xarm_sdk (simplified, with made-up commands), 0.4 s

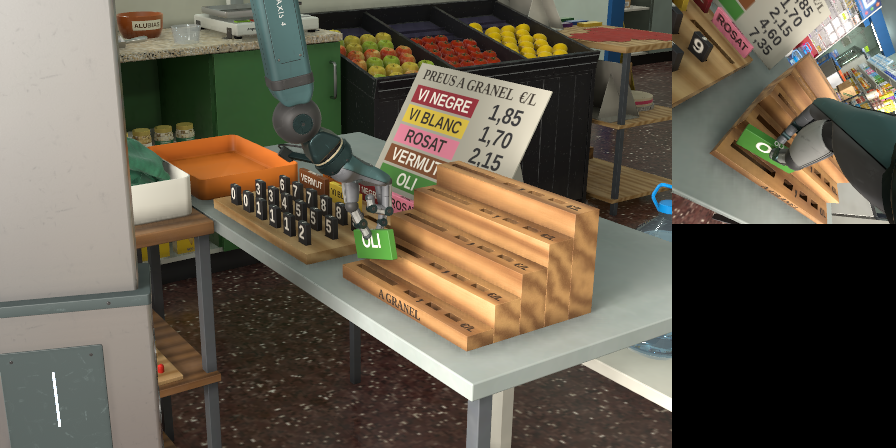R 115 -502 880, -13 -11 -99, 28 -96 7, 1, tips 16 35 124, 16 58 125, 6 45 64. Base. Camera -1323 -152 1398, 93 -18 -33, -20 -98 -1
arm.set_servo_cartesian([114.9, -501.6, 879.9, 176.1, 8.9, 15.6])
arm.set_gripper_position(12)
arm.move_thumb(15.6, 35.0, 124.0)
arm.move_index(16.3, 57.8, 125.1)
arm.move_middle(6.4, 44.9, 63.5)
base.move(0.0, 0.0, 0.0)

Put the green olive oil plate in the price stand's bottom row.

arm.set_servo_cartesian([110.6, -502.2, 871.3, 176.1, 9.5, 16.1])
arm.set_gripper_position(0)
arm.move_thumb(16.4, 41.4, 122.2)
arm.move_index(16.6, 53.0, 123.7)
arm.move_middle(6.4, 44.9, 63.4)
base.move(0.1, 0.0, 0.0)
